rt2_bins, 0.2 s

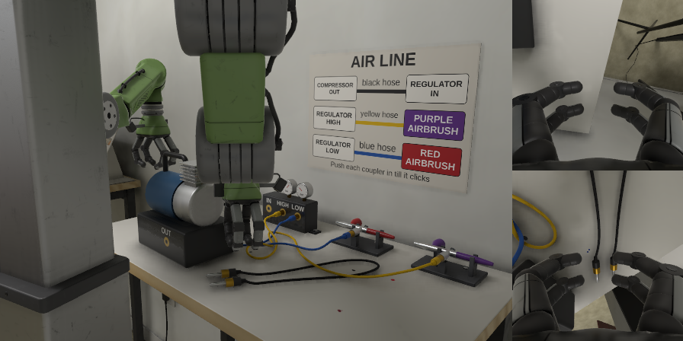R 265 -96 51, -18 -13 -98, -72 -65 22, 39, tips 18 -28 131, 18 28 130, -18 28 131, -18 -28 130. L 488 321 135, 0 0 -100, 11 99 0, 40, tips 19 28 130, 18 -28 131, -18 -28 131, -18 28 131. Base. Camera -398 -492 362, 86 47 -20, 48 -88 0

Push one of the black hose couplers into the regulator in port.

0 123 128 117 129 129 117 199 128 133 128 128 125 128 128 124 128 128 132 128 128 128 128 128 128 128 175 128 128 128 128 128 128 128 128 128 128 128 128 128 128 128
